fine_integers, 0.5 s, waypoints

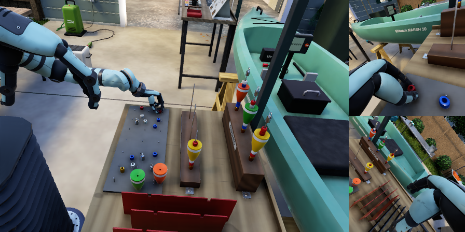R 408 -228 446, 0 0 -100, 100 0 0, 81, tips 13 -10 103, 18 89 104, 3 90 105. L 601 292 14, 32 -38 -87, -76 -65 0, 5, tips 13 -27 105, 13 -53 105, 6 -36 63. Base. Camera 515 -477 616, 15 76 -63, 99 -14 7
40759,-22804,44630,-22183,-22208,8,8060,1260,-1032,10331,1784,8896,10429,338,8961,10529,60123,29216,1372,25756,-11927,6920,520,1298,-2697,10458,1318,-5308,10529,551,-3645,6269,0,0,0

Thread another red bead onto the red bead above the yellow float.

40762,-22801,44626,-22184,-22210,13,8060,1258,-1031,10331,1784,8896,10429,337,8960,10529,60113,29229,1385,25758,-11923,6919,0,1396,-3799,10105,1483,-4182,10179,551,-3645,5970,-5,-18,-1
